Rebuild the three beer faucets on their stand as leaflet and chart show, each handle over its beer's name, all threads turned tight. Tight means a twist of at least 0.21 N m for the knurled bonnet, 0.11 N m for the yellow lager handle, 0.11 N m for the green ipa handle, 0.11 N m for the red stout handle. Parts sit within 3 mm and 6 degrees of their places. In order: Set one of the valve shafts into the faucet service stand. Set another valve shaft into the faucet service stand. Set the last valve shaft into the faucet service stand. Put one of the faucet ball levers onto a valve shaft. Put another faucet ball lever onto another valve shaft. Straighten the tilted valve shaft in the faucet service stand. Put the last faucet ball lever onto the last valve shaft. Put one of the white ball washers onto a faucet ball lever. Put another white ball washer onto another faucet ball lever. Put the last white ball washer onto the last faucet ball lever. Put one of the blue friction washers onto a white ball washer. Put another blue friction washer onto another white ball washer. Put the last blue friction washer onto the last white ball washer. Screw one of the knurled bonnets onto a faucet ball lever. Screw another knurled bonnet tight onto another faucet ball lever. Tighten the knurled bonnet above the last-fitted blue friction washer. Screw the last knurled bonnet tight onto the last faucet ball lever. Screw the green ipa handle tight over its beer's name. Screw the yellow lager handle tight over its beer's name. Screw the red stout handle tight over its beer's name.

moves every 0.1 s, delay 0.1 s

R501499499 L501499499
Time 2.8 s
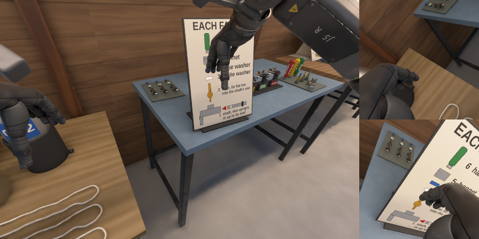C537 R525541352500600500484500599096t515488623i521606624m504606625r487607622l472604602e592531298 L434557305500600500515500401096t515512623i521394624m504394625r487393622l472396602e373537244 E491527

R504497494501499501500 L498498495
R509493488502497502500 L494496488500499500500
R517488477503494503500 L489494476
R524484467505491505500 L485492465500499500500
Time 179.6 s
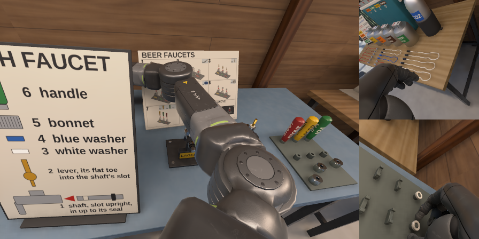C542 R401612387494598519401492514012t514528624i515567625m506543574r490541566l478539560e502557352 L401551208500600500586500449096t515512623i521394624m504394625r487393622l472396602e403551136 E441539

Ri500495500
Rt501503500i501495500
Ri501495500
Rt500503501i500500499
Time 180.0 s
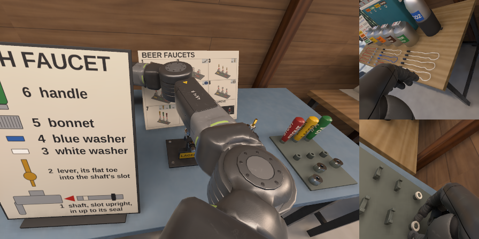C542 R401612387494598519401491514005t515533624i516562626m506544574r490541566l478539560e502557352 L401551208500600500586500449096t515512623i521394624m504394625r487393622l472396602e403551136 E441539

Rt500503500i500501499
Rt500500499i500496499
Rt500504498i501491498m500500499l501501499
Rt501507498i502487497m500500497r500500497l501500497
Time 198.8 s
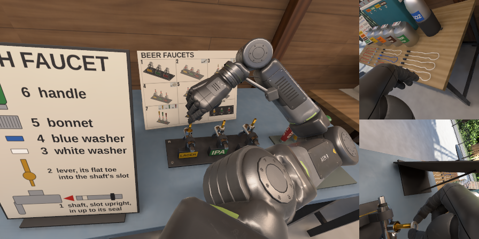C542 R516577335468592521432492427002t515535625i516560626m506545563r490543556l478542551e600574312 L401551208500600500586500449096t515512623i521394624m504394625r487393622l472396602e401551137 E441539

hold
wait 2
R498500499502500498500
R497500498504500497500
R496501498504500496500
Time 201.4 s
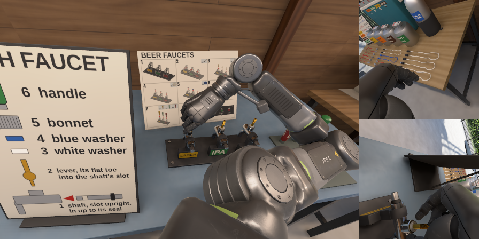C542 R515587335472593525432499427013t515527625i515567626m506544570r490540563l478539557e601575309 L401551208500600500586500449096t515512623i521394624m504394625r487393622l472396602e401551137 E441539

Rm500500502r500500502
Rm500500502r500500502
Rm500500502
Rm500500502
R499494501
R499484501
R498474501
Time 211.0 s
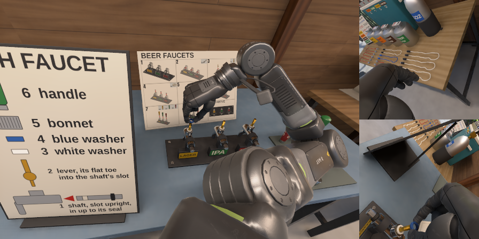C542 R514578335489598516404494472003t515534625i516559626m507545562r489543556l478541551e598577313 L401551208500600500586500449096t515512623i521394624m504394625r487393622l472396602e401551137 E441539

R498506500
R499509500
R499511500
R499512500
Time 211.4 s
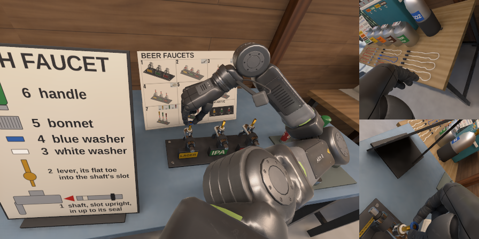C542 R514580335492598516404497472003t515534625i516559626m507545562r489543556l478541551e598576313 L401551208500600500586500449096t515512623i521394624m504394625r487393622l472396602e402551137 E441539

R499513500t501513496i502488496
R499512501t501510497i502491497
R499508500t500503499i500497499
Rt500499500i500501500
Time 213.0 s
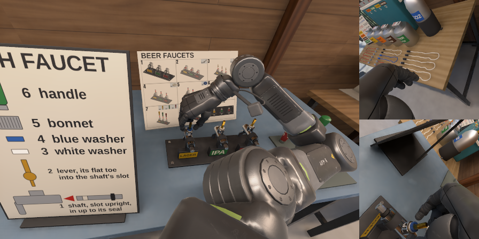C542 R514586335492598516404497472013t515527625i515567626m506543573r490540565l478540559e600578310 L401551208500600500586500449096t515512623i521394624m504394625r487393622l472396602e402551137 E441539

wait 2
R499490501e497500507
R499480501m500500501e495496513
R497471501500501500500e493492519
R494471503500503499500e490486523
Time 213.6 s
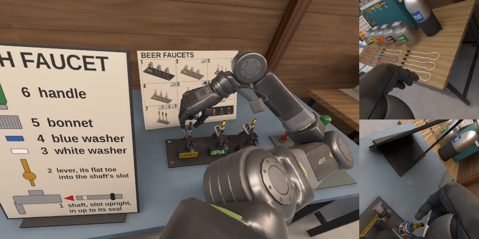C542 R514582335492598517404497472013t515527625i515567626m506543574r490541566l479539559e599577312 L401551208500600500586500449096t515512623i521394624m504394625r487393622l472396602e401551137 E441539

R479481510501506497500e486479531
R463494518502508495500e481472538
R452507523502508495500e475472540
R449514525502507496500e472474537
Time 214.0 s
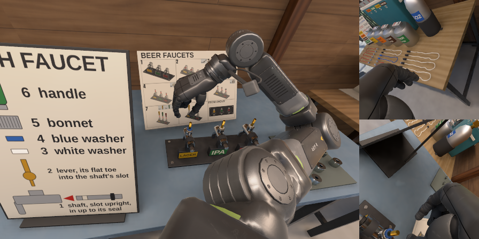C542 R507575339497598518402501478013t515527625i515567626m506543574r490541566l479539559e593569324 L401551208500600500586500449096t515512623i521394624m504394625r487393622l472396602e401551137 E441539

R449517525502506497500e469478536
R449517525502506498500
R449516525502506498500
R449515525502505499500
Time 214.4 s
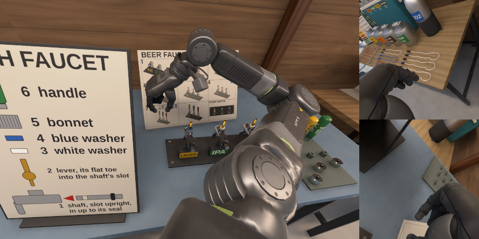C542 R488580348504598520401506487013t515527625i515567626m506543574r490541566l479539559e581559338 L401550208500600500586500449096t515512623i521394624m504394625r487393622l472396602e402551137 E441539

R449515525502505499500
R449514526502505500500
R449513526502506500500
R450512526502506500500e454490519
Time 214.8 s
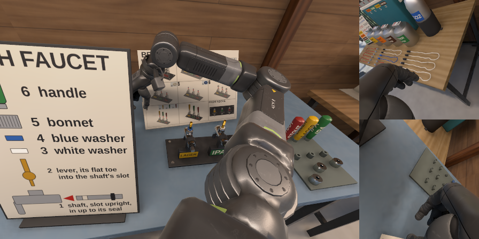C542 R468586358507598521401509494013t515527625i515567626m506543574r490541566l479539559e564554349 L401550208500600500586500449096t515512623i521394624m504394625r487393622l472396602e402551137 E441539

R449511526502505501500
R450509527502505501500
R450509527502506502500
R451508528502506502500
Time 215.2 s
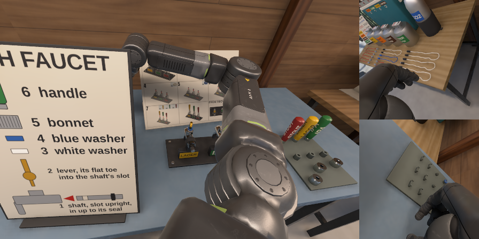C542 R448591368509597521400509502013t515527625i515567626m506543574r490541566l479539559e545551355 L401551208500600500586500449096t515512623i521394624m504394625r487393622l472396602e402551137 E441539

R450506528501506503500
R451505528501506503500
R451503529501506504500e451498497
R452502530501507504500
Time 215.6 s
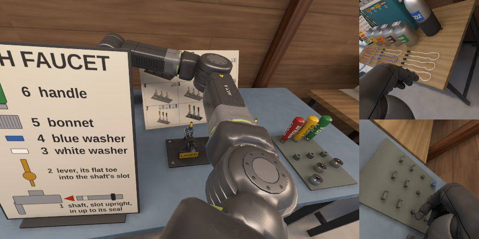C542 R428594379508597521401506510013t515527625i515567626m506543574r490541566l479539559e525551357 L401551208500600500586500449096t515512623i521394624m504394625r487393622l472396602e402551137 E441539

R452500531501508505500
R454500532501509506500
R461504532500511508500
R470511529500512509500
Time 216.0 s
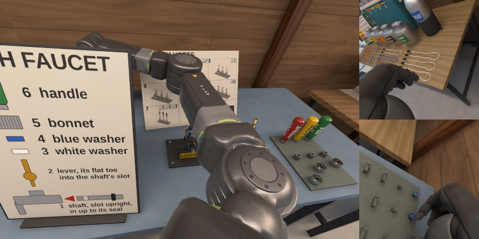C542 R409595391505598520402501520013t515527625i515567626m506543574r490541566l479539559e504552353 L401551208500600500586500449096t515512623i521394624m504394625r487393622l472396602e402551137 E441539

R485522520500510508500
R497527510501506505500
R503520504
R502508501
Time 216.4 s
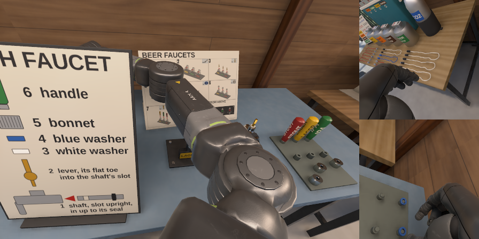C542 R400603398498598518406492533013t515527625i515567626m506543574r490541566l479539559e495557350 L401551208500600500586500449096t515512623i521394624m504394625r487393622l472396602e403551136 E441539

hold
hold
hold
hold
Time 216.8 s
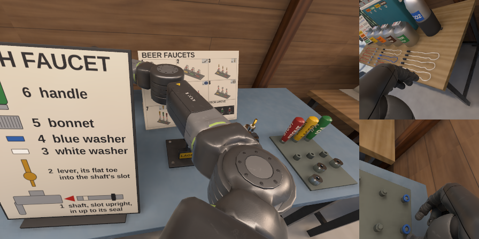C542 R400605399498598519406491533013t515527625i515567626m506543574r490541566l479539559e495558350 L401551208500600500586500449096t515512623i521394624m504394625r487393622l472396602e402551136 E441539

R503499499
hold
hold
hold
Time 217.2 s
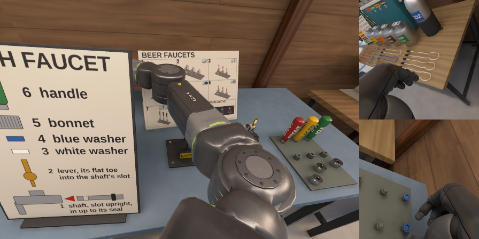C542 R401605399498598519406491533013t515527625i515567626m506543574r490541566l479539559e496558350 L401551208500600500586500449096t515512623i521394624m504394625r487393622l472396602e402551136 E441539

R501502501
R500506502
R501510501e496502500
R501510500
R501509499
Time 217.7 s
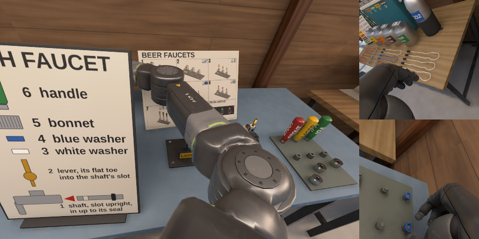C542 R401608399498598519406492533013t515527625i515567626m506543574r490541566l479539559e495559350 L401551208500600500586500449096t515512623i521394624m504394625r487393622l472396602e402551136 E441539

R501507500
R501504500
hold
hold
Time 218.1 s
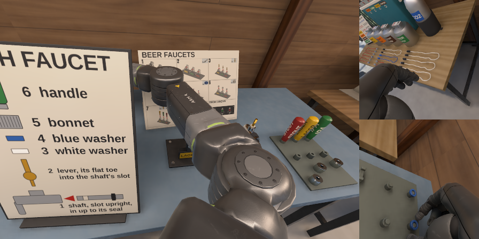C542 R401611399498598519406491533013t515527625i515567626m506543574r490541566l479539559e495560350 L401551208500600500586500449096t515512623i521394624m504394625r487393622l472396602e402551137 E441539

R501499499t500504500i501495500
Rt500507500i501492500
hold
Rt500506499i501492499
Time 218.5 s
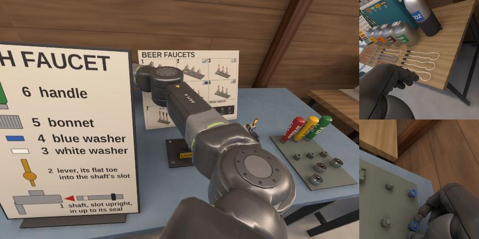C542 R401611399498598519406491533006t515532625i516562626m506543574r490541566l479539559e495560350 L401551208500600500586500449096t515512623i521394624m504394625r487393622l472396602e402551137 E441539

R501499499t500506499i500497499
Rt500503499i501494498
Rt501507498i502490497m500500498r500500499l500500499
Rt501511497i502486496m500500497r500500497l500500497
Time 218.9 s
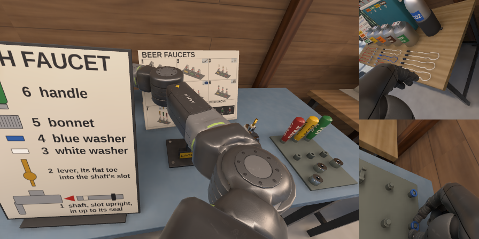C542 R401611399498598519406491533003t515534625i516561626m506543574r490541566l479539559e495560350 L401551208500600500586500449096t515512623i521394624m504394625r487393622l472396602e402551137 E441539

Rt501511496i502485495m500500497
Rm500500497r500500497l501501497
Rt502511496m500500497r500500497
Rm500500497l501501498
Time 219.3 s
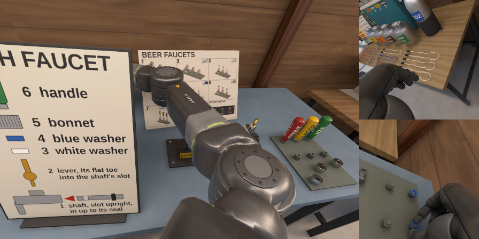C542 R401611399498598519406491533002t515535624i516559626m506544571r490540562l479540556e496560350 L401551208500600500586500449096t515512623i521394624m504394625r487393622l472396602e402551136 E441539

Rm500500497r500500497l500500498
hold
R501494499m500500497r500501497l500500498
R501486499
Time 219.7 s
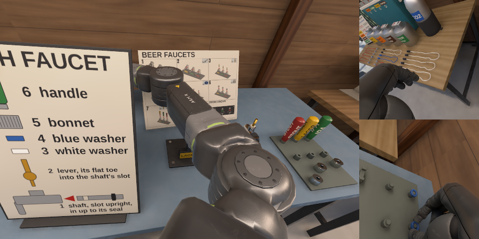C542 R401611399498598519406491533002t515535624i516559626m506544567r490540559l478540553e496560350 L401551208500600500586500449096t515512623i521394624m504394625r487393622l472396602e402551136 E441539

R505474496500499500500m500500497r500501498l500501498
R513464490500496500500
R524461483500494500500
R534465476500493500500i502487496m500501498r500501499e547484514
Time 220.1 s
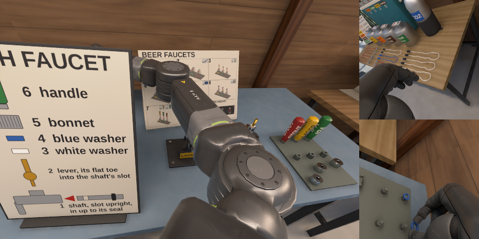C542 R404601397497598519405492530002t515534624i516559626m506544564r490541557l478541551e499557351 L401551208500600500586500449096t515512623i521394624m504394625r487393622l472396602e403551136 E441539

R543472472500492500500e553487513
R548477470500492500500e558490509
R550481470499492499500
R550483471499492499500
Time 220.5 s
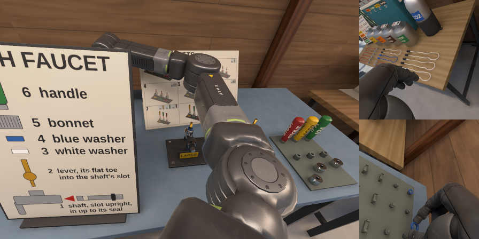C542 R420591387495598520403491520003t515534624i516559626m506545563r490542556l478541551e520552356 L401551208500600500586500449096t515512623i521394624m504394625r487393622l472396602e402551136 E441539

R551485472499492499500
R551486473500492500500
R552486473500492499500
R553487474499492499500
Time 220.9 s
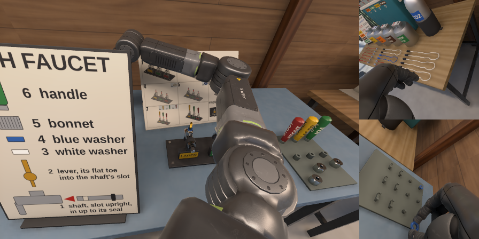C542 R440585376493598520401491510003t515534624i516559626m506545563r490542556l478541551e541552356 L401551208500600500586500449096t515512623i521394624m504394625r487393622l472396602e402551136 E441539

R553487475499492499500
R554488476499492499500
R554488476499492499500
R553488477499492500500
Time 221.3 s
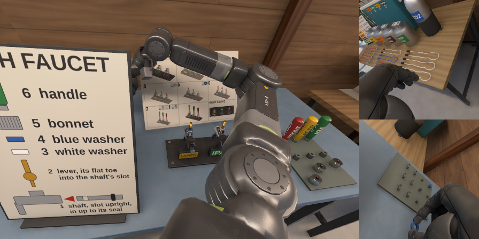C542 R461581367492598519400492499003t515534624i516559626m506545563r490542556l478541551e561554351 L401551208500600500586500449096t515512623i521394624m504394625r487393622l472396602e402551136 E441539

R554488478499492500500e543512474
R554488479499492499500e541516473
R554488479499492499500e536518470
R554487480499491499500e534516469
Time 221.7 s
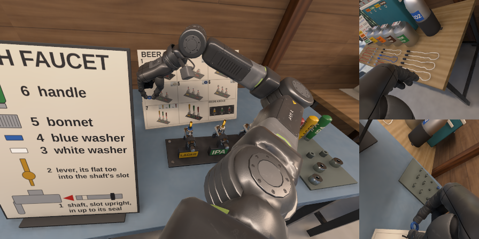C542 R482576358490598518401492489003t515534624i516559626m506545563r490542556l478541551e579558340 L401550208500600500586500449096t515512623i521394624m504394625r487393622l472396602e402551137 E441539

R555489481499491499500e531517468
R555488481499491500500e526518468
R554489482499491500500e523518468
R554489482499491499500e518518471
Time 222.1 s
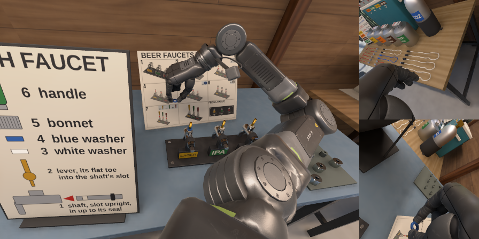C542 R504571351488598517403492478003t515534624i516559626m506545563r490542556l478541551e591565327 L401551208500600500586500449096t515512623i521394624m504394625r487393622l472396602e402551137 E441539

R555490483499491499500e516517471
R556492483498490499500e513517473
R555497484498489500500e511516473
R554504485499488500500e514511466
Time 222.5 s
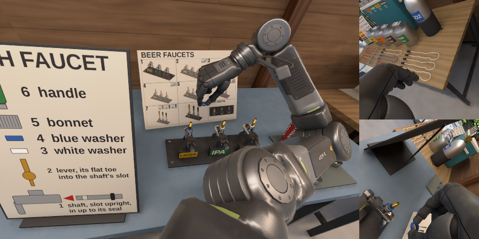C542 R526568344486598514407492465003t515534624i516559626m506545563r490542556l478541551e598572315 L401550208500600500586500449096t515512623i521394624m504394625r487393622l472396602e401551137 E441539

R544513488499490499500e514505465
R529522492499492499500
R513522496499495499500
R503512499
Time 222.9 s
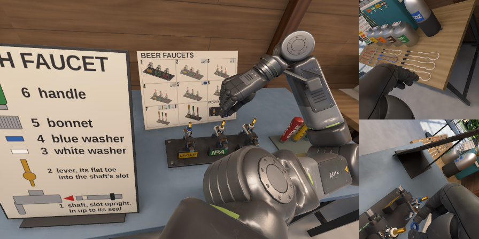C542 R541575340484598512412491454003t515534624i516559626m506545563r490542556l478541551e602577303 L401551208500600500586500449096t515512623i521394624m504394625r487393622l472396602e401551137 E441539

hold
hold
hold
hold
hold
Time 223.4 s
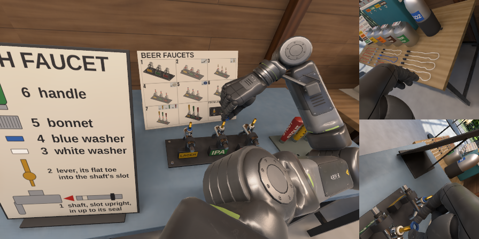C542 R542577339484598512412491453003t515534624i516559626m506545563r490542556l478541551e603579301 L401551208500600500586500449096t515512623i521394624m504394625r487393622l472396602e401551137 E441539

R498500501
R497500501
hold
hold
hold
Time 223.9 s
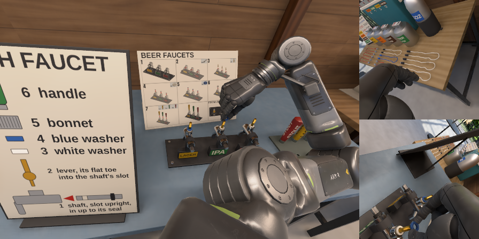C542 R542577340484598512412491453003t515534624i516559626m506545563r490542556l478541551e603579301 L401551208500600500586500449096t515512623i521394624m504394625r487393622l472396602e401551137 E441539

R498501500
R497502500500499499500
R497503500
R498504500
R498507500
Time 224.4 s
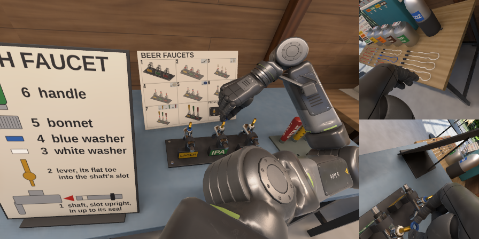C542 R541578340485598511412492453003t515534624i516559626m506545563r490542556l478541551e603578301 L401551208500600500586500449096t515512623i521394624m504394625r487393622l472396602e401551137 E441539

R498509500
R499511500
R499512500
R499513501
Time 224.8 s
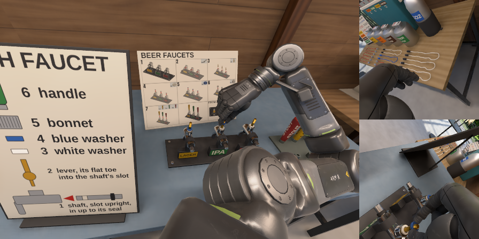C542 R541582340485598511412492453003t515534624i516559626m506545563r490542556l478541551e603580299 L401551208500600500586500449096t515512623i521394624m504394625r487393622l472396602e401551137 E441539

R499512501t502509498i502490497r500501500
R499507500t501503499i501497499r500501500
Rt500499500i500501500r500499500
Rr500499500
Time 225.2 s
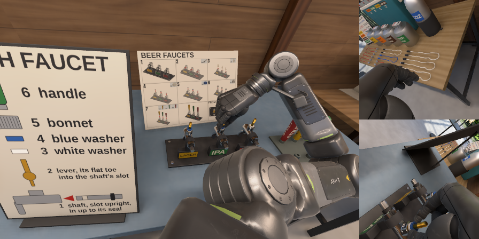C542 R541586340485598511412492453004t515533624i516559626m506545563r490543556l478541551e603582297 L401551208500600500586500449096t515512623i521394624m504394625r487393622l472396602e401551137 E441539

Rt500499500i499502500
Rt500498500i499502500
Rt500494500i499507500m500500502r500500501l500499501
Rr500498503l501498503
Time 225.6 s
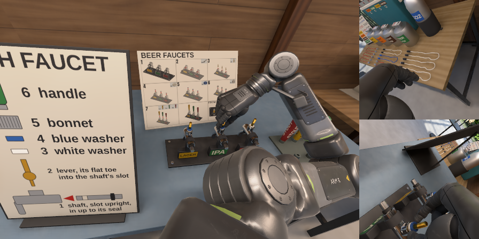C542 R541586340485598511412492453008t515531624i515562626m506545563r490542556l478541551e603582297 L401551208500600500586500449096t515512623i521394624m504394625r487393622l472396602e401551137 E441539

Rt500497500i500504499m500499507r500499506l501498505
Rm500499504l500500504
Rt500501500m500499507r500500503l500500502
Ri500499500m500500505r500500502l500500502
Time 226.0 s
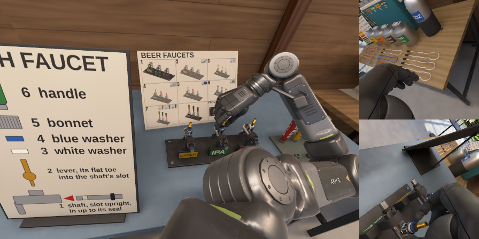C542 R541586340485598511412492453014t515527624i515567625m506544568r490541562l478540556e603582297 L401551208500600500586500449096t515512623i521394624m504394625r487393622l472396602e401551137 E441539

Rm500500505r500500502
Rl500500502
Rr500500502
Rl501500502
R499494501r500500502
R499485501
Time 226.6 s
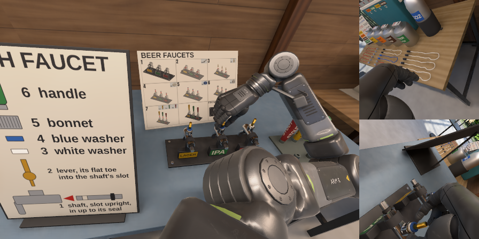C542 R541586340485598511412492453012t515527624i515566625m506543574r490541565l478539559e603582297 L401551208500600500586500449096t515512623i521394624m504394625r487393622l472396602e401551137 E441539

R498475501501501500500
R498469500e499490514
R489466503501502501500
R475467507502504504500
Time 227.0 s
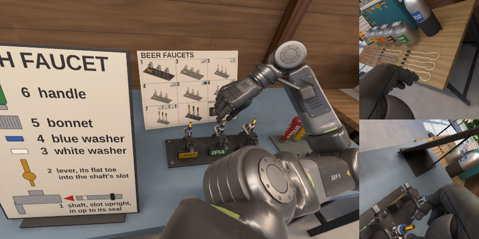C542 R541578340485598513412492453012t515527624i515566625m506543574r490541566l479539560e603578301 L401551208500600500586500449096t515512623i521394624m504394625r487393622l472396602e401551137 E441539

R459474511504506506500
R448486512504507506500
R443496511504507506500
R441502511503506506500e489494524
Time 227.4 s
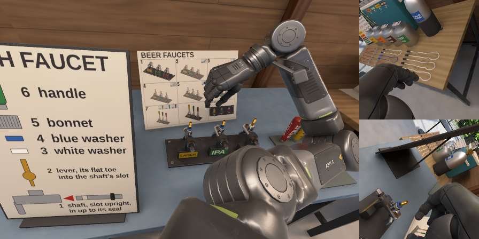C542 R527567343480596518409489459012t515527624i515566625m506543574r490541566l479539560e600573310 L401551208500600500586500449096t515512623i521394624m504394625r487393622l472396602e401551137 E441539

R442503510503506506500e487493525
R442504510503505505500e484489528
R442504510504505504500e482486529
R441505511504505504500
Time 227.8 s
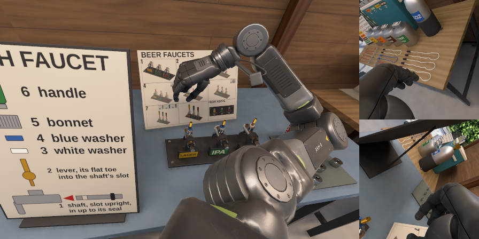C542 R505568347475594523407484466012t515527624i515566625m506543574r490541566l479539560e595569321 L401550208500600500586500449096t515512623i521394624m504394625r487393622l472396602e401551137 E441539

R441505511503505504500
R441505512503505503500
R442505513504505502500
R442506514504505502500
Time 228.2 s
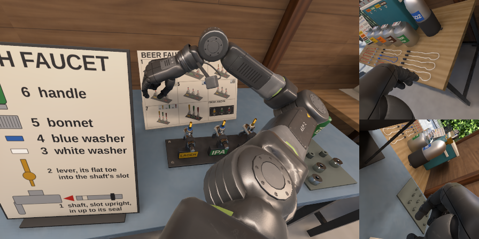C542 R482570352473592528406481472012t515527624i515566625m506543574r490541566l479539560e585561334 L401551208500600500586500449096t515512623i521394624m504394625r487393622l472396602e402551137 E441539

R442506514504504502500
R442507515503504501500
R443507516504504500500
R444508518504504500500
